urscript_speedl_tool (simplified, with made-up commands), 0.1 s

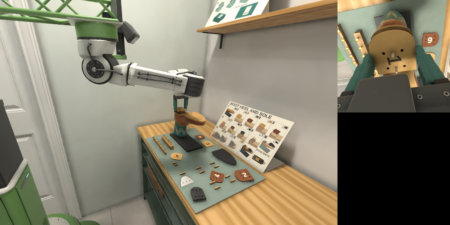R 88 338 1010, 0 100 0, 90 0 44, 71. Base. Camera 1365, 1 35 94, 100 -2 0

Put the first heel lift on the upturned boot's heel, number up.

speedl(in_tool([0.005, -0.007, 0.023, 0.00, 0.00, 0.00]), a=5)
rq_move(88)
set_base([0.000, 0.000, 0.00])
